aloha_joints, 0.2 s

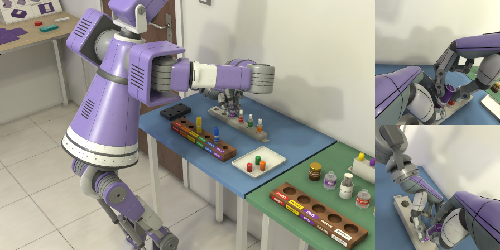R joints 101 36 -106 106 43 -50 63, 500 -38 909, 0 0 -100, 88 47 0, 11, tips 15 34 124, 24 59 125, 6 61 125, -10 43 55. L joints 63 30 -68 74 119 -30 -7, 503 -33 869, -33 -78 -53, -92 38 0, 14, tips 15 -32 124, 24 -60 125, 7 -61 125, -10 -43 56. Torso joints 479. Base. Camera -742 -1316 1868, 53 68 -51, 78 -63 -3
[1.107, 0.530, -1.194, 1.285, 2.084, -0.528, -0.123, 0.14, 0.015, -0.032, 0.124, 0.024, -0.060, 0.125, 0.007, -0.061, 0.125, -0.010, -0.043, 0.056, 1.761, 0.629, -1.845, 1.858, 0.744, -0.868, 1.091, 0.12, 0.015, 0.034, 0.124, 0.024, 0.059, 0.125, 0.006, 0.061, 0.125, -0.010, 0.043, 0.055, 0.479, 0.000, 0.000, 0.000]

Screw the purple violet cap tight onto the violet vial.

[1.106, 0.530, -1.191, 1.283, 2.086, -0.529, -0.126, 0.00, 0.016, -0.043, 0.121, 0.023, -0.054, 0.123, 0.006, -0.053, 0.123, -0.010, -0.043, 0.056, 1.685, 0.519, -1.768, 1.869, 0.609, -1.284, 1.564, 0.00, 0.017, 0.055, 0.116, 0.021, 0.048, 0.121, 0.006, 0.048, 0.119, -0.010, 0.043, 0.056, 0.479, 0.000, 0.000, 0.000]
